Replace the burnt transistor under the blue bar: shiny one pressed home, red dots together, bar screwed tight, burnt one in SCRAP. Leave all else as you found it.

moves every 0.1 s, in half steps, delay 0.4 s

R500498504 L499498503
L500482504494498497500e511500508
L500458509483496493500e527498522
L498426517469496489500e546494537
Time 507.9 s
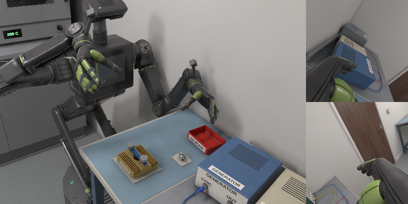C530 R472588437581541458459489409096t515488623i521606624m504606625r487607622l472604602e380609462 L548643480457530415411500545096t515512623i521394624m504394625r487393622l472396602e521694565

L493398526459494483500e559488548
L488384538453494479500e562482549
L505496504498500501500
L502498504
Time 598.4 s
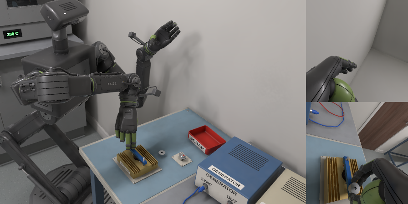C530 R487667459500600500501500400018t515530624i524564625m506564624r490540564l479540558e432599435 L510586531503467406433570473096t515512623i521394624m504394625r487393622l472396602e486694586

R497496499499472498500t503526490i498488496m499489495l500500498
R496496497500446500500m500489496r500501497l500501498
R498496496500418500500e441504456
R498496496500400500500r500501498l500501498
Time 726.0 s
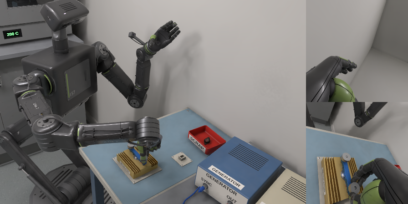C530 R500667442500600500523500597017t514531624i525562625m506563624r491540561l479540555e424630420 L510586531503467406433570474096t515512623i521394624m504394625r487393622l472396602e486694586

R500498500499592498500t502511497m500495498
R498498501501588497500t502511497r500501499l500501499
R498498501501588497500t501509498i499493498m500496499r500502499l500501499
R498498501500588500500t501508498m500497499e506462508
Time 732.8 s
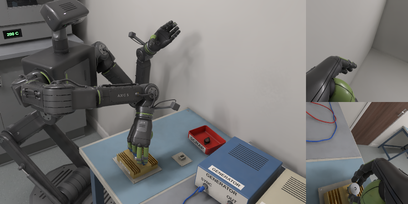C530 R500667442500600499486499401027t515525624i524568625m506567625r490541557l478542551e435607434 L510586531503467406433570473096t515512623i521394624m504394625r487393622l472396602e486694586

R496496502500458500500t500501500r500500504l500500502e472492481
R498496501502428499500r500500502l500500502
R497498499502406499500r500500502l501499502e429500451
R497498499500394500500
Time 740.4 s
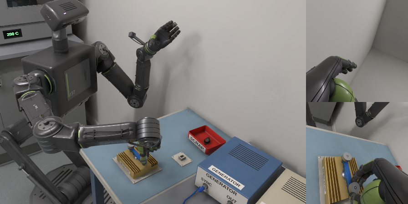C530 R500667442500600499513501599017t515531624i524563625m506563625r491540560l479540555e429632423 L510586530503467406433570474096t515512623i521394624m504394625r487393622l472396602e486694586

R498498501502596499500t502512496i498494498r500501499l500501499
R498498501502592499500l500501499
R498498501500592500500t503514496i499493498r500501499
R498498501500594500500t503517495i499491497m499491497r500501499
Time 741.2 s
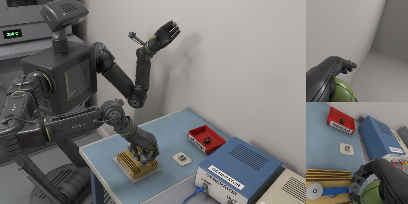C530 R499667442499600500600501500018t515530624i524564625m507564625r490542556l478542551e404628413 L510586530503467406433570474096t515512623i521394624m504394625r487393622l472396602e486694585

R500498500500614500500t502517494i498491497m500492497e591484545
R499498503498610501500t502516495e584462553
R499498503498602501500t502516495i498492498m500493498e574442561
R498496501498582501500t501508498i499496499m500496499e553444554
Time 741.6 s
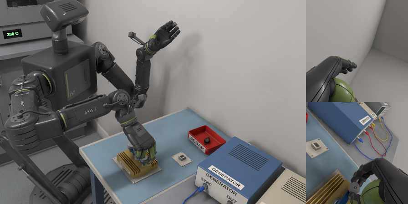C530 R499667443500600501573501432017t515531624i524563625m506563625r490543556l478542551e414624416 L510586531503467406433570473096t515512623i521394624m504394625r487393622l472396602e486694585

R496496502500554500500t501500500i501500500m500499500e534460539
Rt500498500i500502500m500502500e513472520
R498498501500494500500t500496500i500504500m500504499e494474505
R498498501500462500500t500494500i499506500m500506499r500499502l500499501e474476489
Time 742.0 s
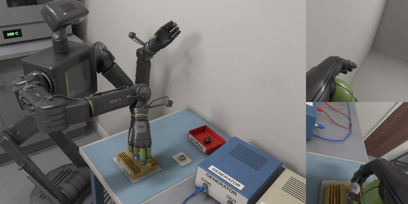C530 R500667443500600500504500400018t514530624i524563625m506563625r490543556l478542551e431617427 L510586530503467406433570473096t515512623i521394624m504394625r487393622l472396602e486694585

R497498499500430500500i500506500m500506500r500498506l500500503
R497498499502408499500i500503500r500499504l500499504
R497498499502396499500i500501500r500499503l501497504
R498498501500390500500r500499505l501498505
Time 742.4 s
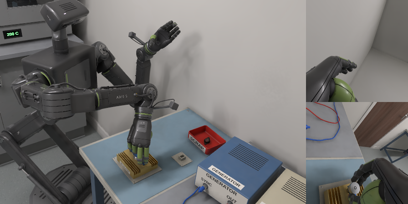C530 R499667443500600500494500400024t514527624i524566625m506566625r490543556l478542551e435609432 L510586531503467406433570473096t515512623i521394624m504394625r487393622l472396602e486694586

R498498501500386500500
R500498500501392497500r500500504
R499496498501402497500l500500502e442526476
R499498498502412499500r500500501
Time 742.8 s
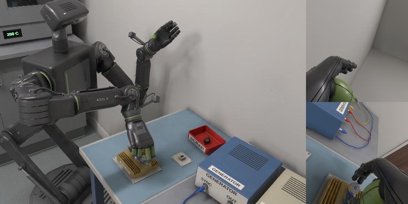C530 R499667443499600500559500419033t514523624i524571625m506571625r490541560l478540555e421609423 L510586531503467406433570474096t515512623i521394624m504394625r487393622l472396602e486694586

R500496500502416499500
R500498500499416498500
R500498500499414498500t501505500i500496500m500492500e512538496
R500498500500410500500m500490500e532550501
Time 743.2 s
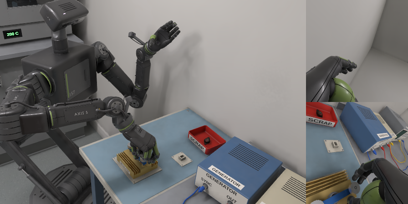C530 R499667442499600500600501491033t514523624i524571625m506571625r490540565l479539559e404617415 L510586530503467406433570474096t515512623i521394624m504394625r487393622l472396602e486694586

R499498503500414500500i500495500m500495500
R499498503500438500500t500504500i500495500m500496500
R497498504500464500500t500503500i500495500m500501500
R496498502499484498500t500504500i499500500
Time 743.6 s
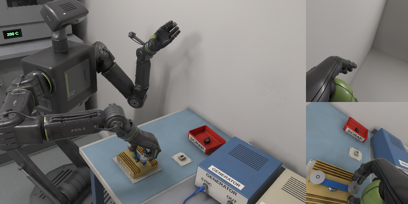C530 R500667442500600500590500544028t515525624i524569625m506568625r490540566l479539560e404622414 L510586530503467406433570474096t515512623i521394624m504394625r487393622l472396602e486694586

R496498502t500506498i499497499m500497498l500500499
Rt501516495i498492497m500490496r500500498l500500497
Rt502522492i498487496m499487495r500500497l501500497
R499498503500506500500t503528489i498484495m499484493
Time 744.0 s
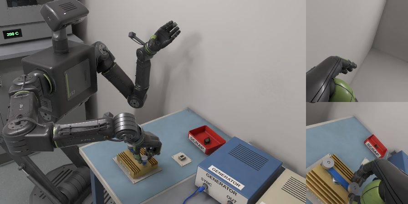C530 R500667442500600500565500576021t515529624i524565626m506564625r490540566l479539560e412629415 L510586530503467406433570474096t515512623i521394624m504394625r487393622l472396602e486694586

R498496501500522500500t504533485i498482494m499483492r500500497l501501497
R496496502498540501500t504534484r500500497
R496496502498558501500i497482493m500482492
R496496502500570500500t504533485r500500497l500500498e465474493
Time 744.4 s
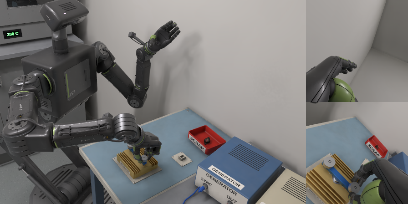C530 R500667442500600500566500575017t515531624i523563625m506562625r490540563l479539557e411629415 L510586530503467406433570474096t515512623i521394624m504394625r487393622l472396602e486694586

R499496503502574499500t504530487i497484494m499483493l500500498
R497496504500574500500t504527489i497486495m498485493r500501497
R497496504500574500500t504523491i498488496m498487494l500501498
R499498503500574500500t503519494i498490497m500489496
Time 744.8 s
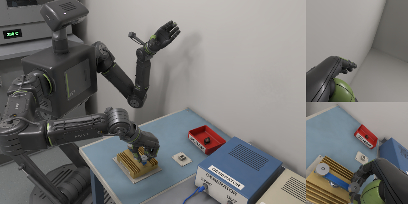C530 R499667442500600500587500550016t515531624i524563625m507563625r491540560l479540554e407627414 L510586530503467406433570474096t515512623i521394624m504394625r487393622l472396602e486694586

R499496503500574500500t503517494i498491497m500490496r499501499
R499496503498572501500t502516495l500501499
R499498503498560501500r499501499e534478514
R499496503500548500500t503519494i498490497m499489495r500501499
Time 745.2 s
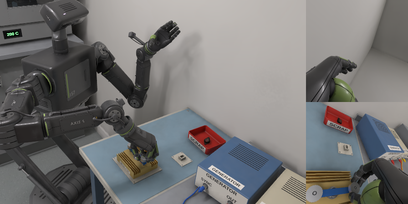C530 R499667442500600501600500491017t515531624i524563625m506562625r491541557l479541552e404621414 L510586530503467406433570474096t515512623i521394624m504394625r487393622l472396602e486694586

R498496501500542500500t503523492i498488497m499488495r500502499
R498496501500542500500t504525491i498488496m499487494
R498496501500542500500
R498496501500538500500
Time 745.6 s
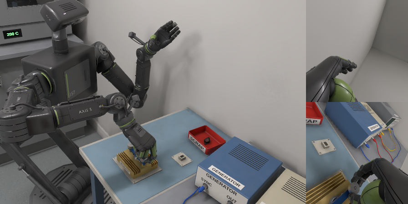C530 R499667442500600500588500452018t515530624i524563625m507562625r490542556l478542551e409618416 L510586530503467406433570474096t515512623i521394624m504394625r487393622l472396602e486694586

R498496501500528500500t504524492
R498496501498520501500t504523492m499488495e520490512
R498496501498516501500i499490497
R498496501500514500500t504522493m500489496
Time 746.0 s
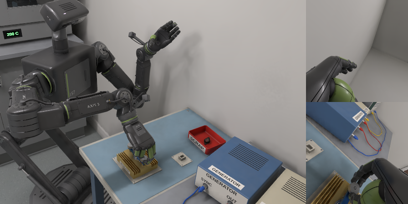C530 R499667442500600500567500426017t514530624i524563625m506562625r490543556l478542551e417616419 L510586530503467406433570474096t515512623i521394624m504394625r487393622l472396602e486694586

R498496501500514500500t505521493
R498496501500514500500t505520493i498491497
R498498501500512500500t505518494i498492497m499490495
R498498501500512500500t505517495i498493498m499490496
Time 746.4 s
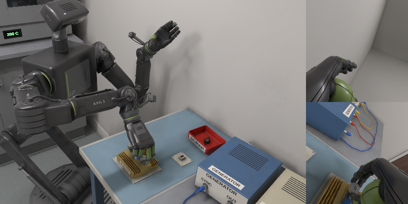C530 R499667442500600500558500418017t514530624i524562625m505562625r490543556l478542551e419614421 L510586531503467406433570473096t515512623i521394624m504394625r487393622l472396602e486694586

R498496501500514500500
R498496501500514500500t506519494i498492498
R498496501500512500500
R496496502500510500500
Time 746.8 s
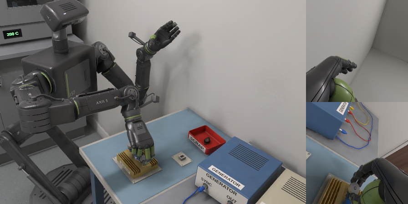C530 R499667442500600500549500413017t514530624i524562625m506562625r490543556l478542551e422614422 L510586530503467406433570474096t515512623i521394624m504394625r487393622l472396602e486694586

Rt506518495
R498498501500504500500
Rt506516495i498493497
Rm500491496
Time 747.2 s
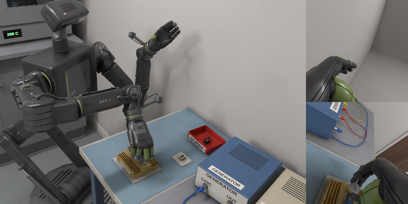C530 R499667442500600500541500409017t514530624i524563626m506563626r490543556l478542551e424614423 L510586530503467406433570474096t515512623i521394624m504394625r487393622l472396602e486694586

Rt504510497i499495498m500494497
Rt501502499i500499500m500498499
Rt500499500i500501500m500501500
Rt500497500i500504500m500504500
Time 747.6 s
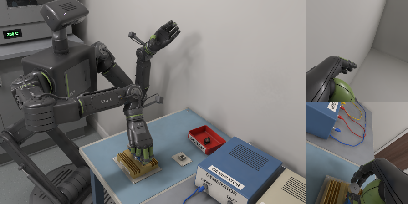C530 R499667442500600500540500408018t514529624i524563625m507563625r490543556l478542551e424614423 L510586530503467406433570474096t515512623i521394624m504394625r487393622l472396602e486694586

Rt500494500i500507500m500507500r500499501l500500501
Rt501491500i499510500m499510500r500498504l500498504
Rt501494500i499507500m500507500r500499503l500499503
Rt501498500i500503500m500503500r500498506l501498505
Rr500500504l500500503
Ri500499500m500499500r500500504l500500503
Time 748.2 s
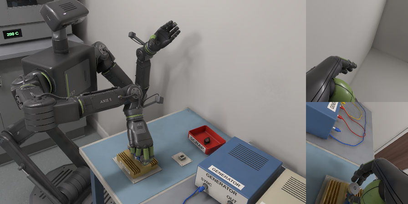C530 R499667442500600500540500408028t514525624i524568625m507568625r490543556l478542551e424614423 L510586530503467406433570474096t515512623i521394624m504394625r487393622l472396602e486694586

R498492501r500500502l500500502
R498472501r500500502
R492450497499494498500t500491500i500509500m500509500r500500502l501500501e484474499
R477430485492476493500t500479500i500521500m500521500r500500502l501500501
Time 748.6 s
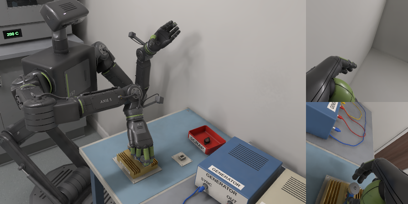C530 R499667442500600500540500408037t514521624i524573625m506573625r490541563l478540557e424614423 L510586530503467406433570474096t515512623i521394624m504394625r487393622l472396602e486694586

R458420470486458489500t501470500i500531500m500531500
R443416460479446486500t501474499i500525499m500526500r500499501
R438418455478440484500m500515499l500499501
R439422457478438484500
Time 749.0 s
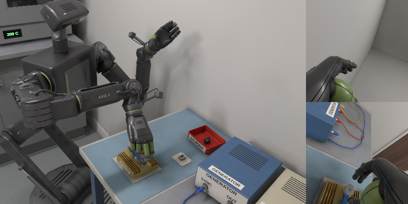C530 R498658441502600498547497412052t514513624i524581626m506581626r490541565l479540558e419610422 L511586531503467406433570473096t515512623i521394624m504394625r487393622l472396602e486694586

R446430461479444486500
R458446470484458490500
R472464481490472494500
R487482493494486497500
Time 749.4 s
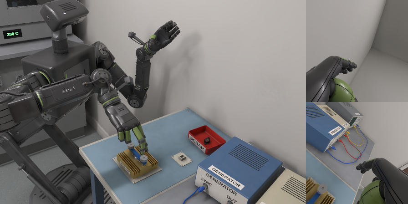C530 R486641431517598486577478440096t515488623i524606624m506606625r490540566l479539559e393612414 L510586530503467406433570474096t515512623i521394624m504394625r487393622l472396602e486694586

hold
hold
hold
hold
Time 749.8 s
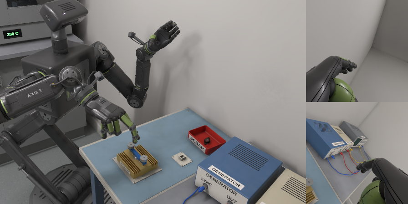C530 R480633426526595483587470461096t516488623i524606624m506606625r490540566l479539560e380617413 L510586530503467406433570474096t515512623i521394624m504394625r487393622l472396602e486694586

hold
hold
hold
hold
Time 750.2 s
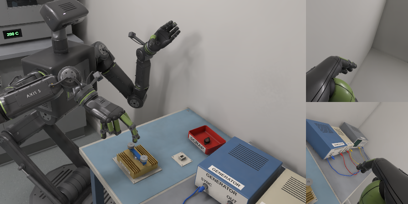C530 R480633426526595482587469462096t516488623i524606624m506606625r490540566l479539560e379617413 L510586530503467406433570474096t515512623i521394624m504394625r487393622l472396602e486694586

hold
hold
hold
hold
